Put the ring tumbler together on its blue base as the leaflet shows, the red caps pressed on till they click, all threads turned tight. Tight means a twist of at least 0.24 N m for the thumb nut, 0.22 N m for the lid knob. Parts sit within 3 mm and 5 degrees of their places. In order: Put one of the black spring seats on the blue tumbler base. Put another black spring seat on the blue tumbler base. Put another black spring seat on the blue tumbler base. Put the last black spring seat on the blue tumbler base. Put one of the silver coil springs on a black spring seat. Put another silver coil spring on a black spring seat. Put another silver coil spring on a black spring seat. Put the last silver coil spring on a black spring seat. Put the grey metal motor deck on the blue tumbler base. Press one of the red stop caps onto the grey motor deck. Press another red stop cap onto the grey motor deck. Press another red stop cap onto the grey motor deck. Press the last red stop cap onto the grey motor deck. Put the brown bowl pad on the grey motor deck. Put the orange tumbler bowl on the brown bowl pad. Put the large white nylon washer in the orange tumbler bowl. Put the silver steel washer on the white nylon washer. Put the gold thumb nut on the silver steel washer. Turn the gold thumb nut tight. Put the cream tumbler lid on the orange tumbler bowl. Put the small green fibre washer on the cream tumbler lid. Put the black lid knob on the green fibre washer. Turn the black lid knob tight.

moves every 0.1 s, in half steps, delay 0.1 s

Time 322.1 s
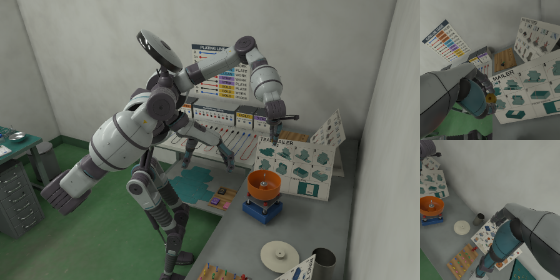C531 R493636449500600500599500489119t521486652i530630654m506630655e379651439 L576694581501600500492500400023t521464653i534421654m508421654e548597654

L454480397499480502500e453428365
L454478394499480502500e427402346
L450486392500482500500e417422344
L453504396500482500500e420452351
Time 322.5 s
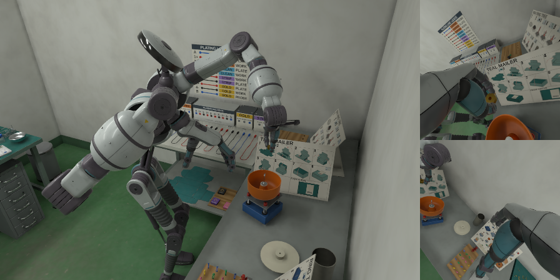C531 R493636450500600500599500489119t521486652i530630654m506630655e380652439 L567691560500600500506500400023t522465653i534421654m508422654e536583624

L460534410499482502500e429482362
L472560432499482502500e444506383
L484570459498484499500e460518410
L492566478498488499500e478524438
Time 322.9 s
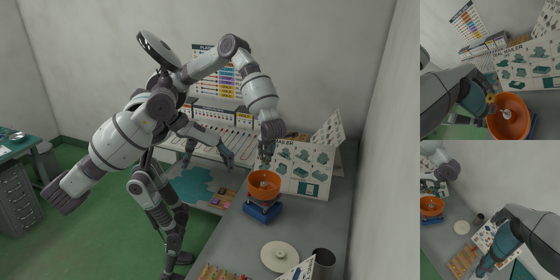C531 R493636449500600500599500489119t521486652i530630654m506630655e379651439 L560701544500600500519500402023t522465653i534421654m508422654e524582599

L495556492497490501500e488522459
L499532497e492510478
L499516502500498500500e496506488
L499504502
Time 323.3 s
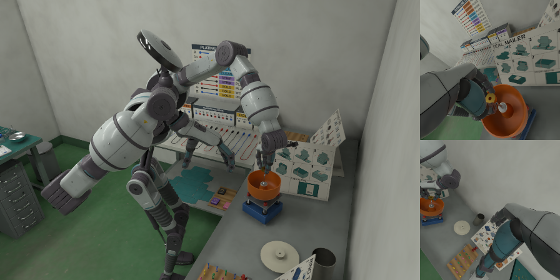C531 R493636449500600500599500489119t521486652i530630654m506630655e379651439 L560709543500600499523499403023t522465653i534421654m508422654e522586593

hold
hold
hold
hold
L500500500500514500500e506500509
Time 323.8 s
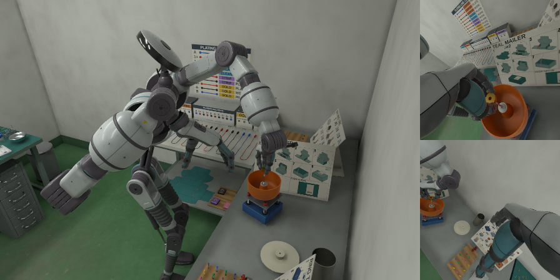C531 R493636449500600500599500489119t521486652i530630654m506630655e379651439 L560709543500600499523499403023t522465653i534421654m508422654e522586593

L500500500498528499500e516500522
L500502500498536499500t501484496i498511497m501506498e520498532
L501500498498536499500e522500533
L500502500498536499500e523504531
